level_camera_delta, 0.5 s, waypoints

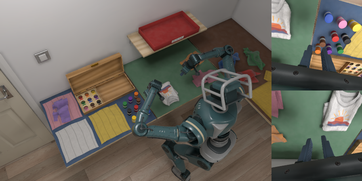R 387 1369 1042, -20 97 17, -64 0 -77, 24. L 124 1371 837, -13 97 22, -87 0 -50, 24. Base. Camera 1570, 2 84 54, 100 -2 0

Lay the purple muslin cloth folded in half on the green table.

R500500500 L500500500 B505543492
